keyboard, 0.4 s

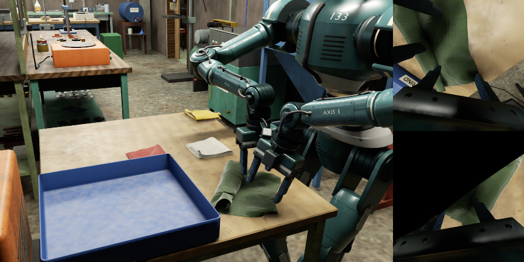R 176 466 894, 2 100 -3, -95 1 -30, 64. L 180 469 791, -27 96 6, 66 23 -71, 80. Base. Camera 518, 1 37 93, 100 -2 0

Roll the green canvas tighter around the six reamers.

R> a8 r6 s4 q15 l2 L> d7 r3 w1 k4 e14 j8
